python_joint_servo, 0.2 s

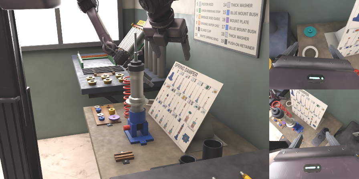R joints 102 72 -120 94 -41 23 -122, 539 -308 410, 29 51 -81, 87 -49 0, 83. L joints 31 53 -94 76 23 -23 -96, 509 330 135, 75 1 -66, 2 -100 1, 110. Torso joints 945. Base. Camera 424 -1138 575, 0 95 -31, 100 -1 -3
right.servo_j([1.772, 1.256, -2.087, 1.648, -0.717, 0.405, -2.122])
right.gripper.move(0.083)
left.servo_j([0.546, 0.924, -1.637, 1.334, 0.394, -0.402, -1.669])
left.gripper.move(0.110)
torso.move(0.945)
base.move(0.000, 0.000, 0.000)

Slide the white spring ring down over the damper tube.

right.servo_j([1.769, 1.248, -2.088, 1.614, -0.712, 0.431, -2.137])
left.servo_j([0.464, 0.759, -1.652, 1.117, 0.522, -0.465, -1.598])
